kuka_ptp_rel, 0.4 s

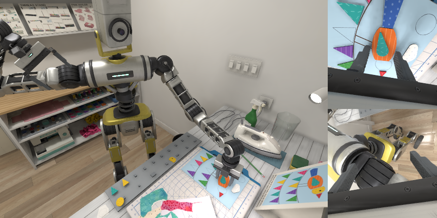R joints 137 96 -72 134 -16 105 -139, 127 -242 1264, -8 55 -83, 48 -71 -52, 110. L joints 30 25 -7 64 25 -94 120, 489 380 801, 0 0 -100, 82 58 0, 50. Torso joints 477. Base. Camera 832 -7 1489, -81 24 -54, 29 96 -2

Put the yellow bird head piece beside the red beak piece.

R: PTP_REL {A1 0.02, A2 -0.15, A3 0.04, A4 -0.13, A5 0.03, A6 0.01, A7 0.08}
L: PTP_REL {A1 -11.05, A2 -0.70, A3 1.66, A4 21.79, A5 0.39, A6 -9.18, A7 8.52}
L: GRIP(50.5)
